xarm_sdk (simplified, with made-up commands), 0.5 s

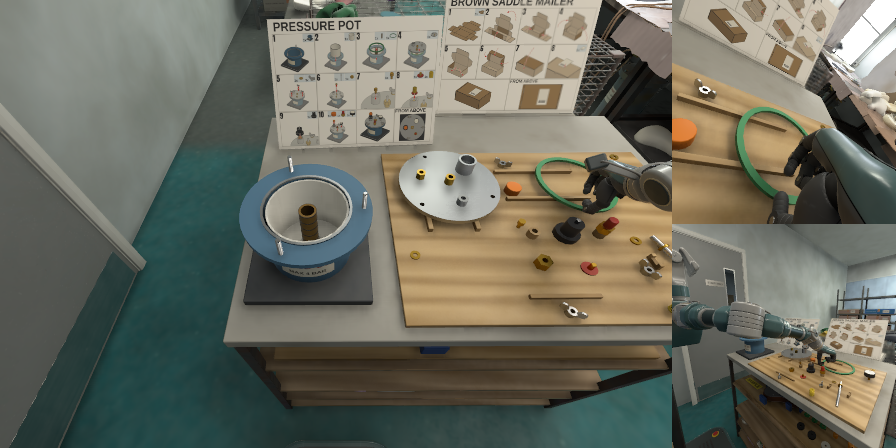R 581 -536 47, 14 0 -99, 90 -41 13, 9, tips 17 30 106, 18 64 108, 6 43 74, -10 40 66, -22 39 60. Base. Head 0 52. Camera 128 -6 541, 62 0 -79, 0 -100 0
arm.set_servo_cartesian([581.2, -535.7, 47.1, 172.6, -3.0, 66.0])
arm.set_gripper_position(81)
arm.move_thumb(17.2, 29.6, 106.4)
arm.move_index(17.6, 64.2, 107.7)
arm.move_middle(6.4, 43.3, 74.4)
arm.move_ring(-10.0, 40.3, 66.2)
arm.move_little(-21.7, 39.1, 60.0)
base.move(0.0, 0.0, 0.0)
head.move(0.0, 51.6)

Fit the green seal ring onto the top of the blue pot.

arm.set_servo_cartesian([581.9, -532.5, 31.1, 172.6, -3.1, 64.6])
arm.set_gripper_position(84)
arm.move_thumb(17.2, 29.4, 106.5)
arm.move_index(17.1, 64.5, 107.8)
arm.move_middle(6.3, 43.4, 74.7)
arm.move_ring(-10.1, 39.6, 65.7)
arm.move_little(-21.4, 39.1, 60.0)
